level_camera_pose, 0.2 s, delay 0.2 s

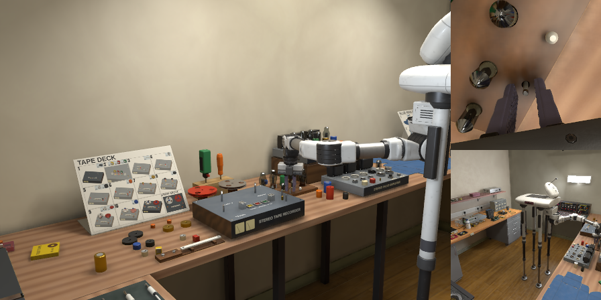R 285 574 1808, 0 100 1, 95 0 -31, 22. Base. Camera 610, -1 21 98, 100 3 0
R571643702500600501595500469022 B500500500

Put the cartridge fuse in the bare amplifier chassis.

R571643702500600501595500469000
